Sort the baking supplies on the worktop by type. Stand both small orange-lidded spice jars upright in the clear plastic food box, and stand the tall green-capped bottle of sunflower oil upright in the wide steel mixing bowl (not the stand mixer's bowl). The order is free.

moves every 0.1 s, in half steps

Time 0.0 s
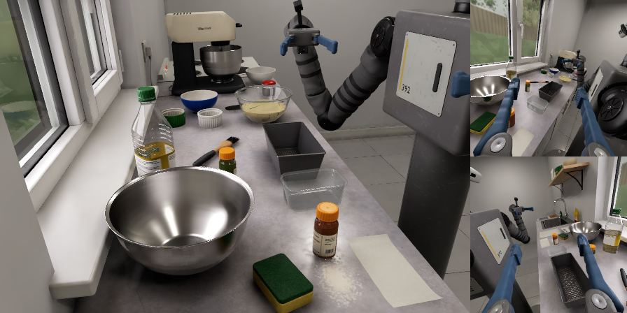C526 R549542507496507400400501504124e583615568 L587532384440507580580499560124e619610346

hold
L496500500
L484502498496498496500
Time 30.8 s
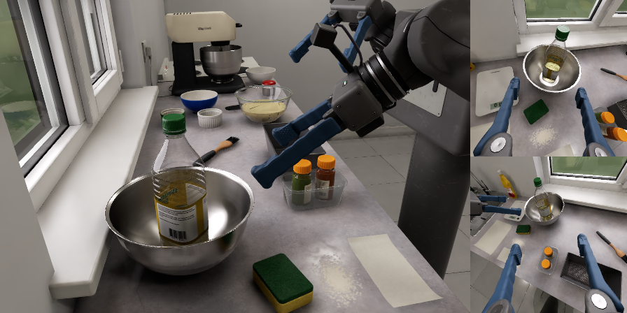C526 R540539442439566456442500581124e548479545 L510558372427565521528500596124e618553314

hold
hold
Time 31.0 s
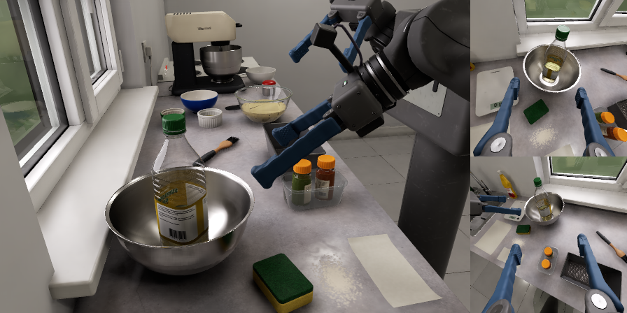C526 R540539442439566456442500581124e548479545 L510558372427565521528500596124e618553314

hold
hold
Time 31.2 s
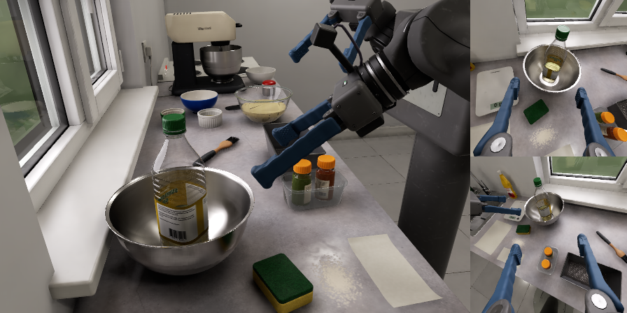C526 R540539442439566456442500581124e548479545 L510558372427565521528500596124e618553314

hold
hold
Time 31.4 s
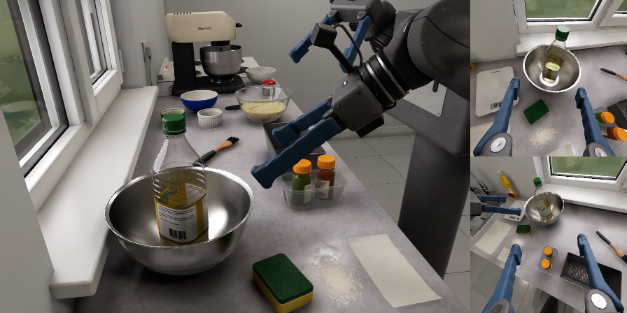C526 R540539442439566456442500581124e548479545 L510558372427565521528500596124e618553314

done
